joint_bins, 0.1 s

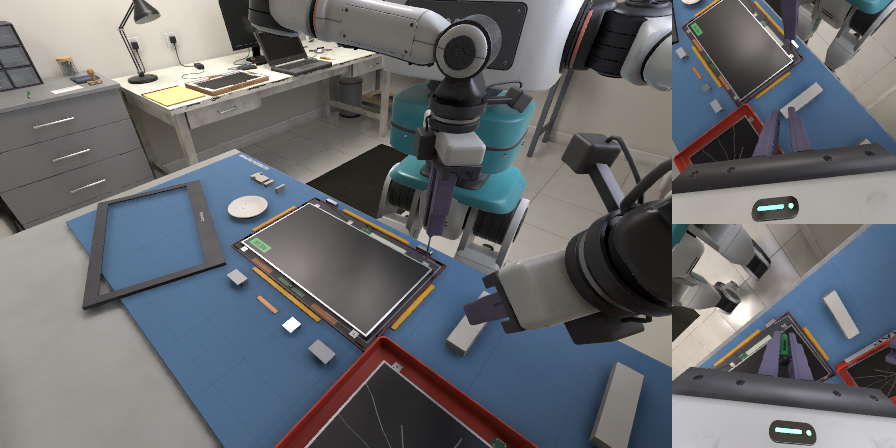R joints 101 -2 -97 93 -79 82 147, 353 88 105, 0 0 -100, 80 60 0, 13. L joints 82 41 -75 69 -69 101 -96, 493 211 119, -30 -40 -87, -80 60 0, 16. Torso joints 357. Base. Camera 793 226 443, -63 -48 -61, -59 80 -2

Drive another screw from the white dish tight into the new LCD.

126 128 130 129 125 130 86 0 128 128 128 128 128 128 128 33 128 128 128 128
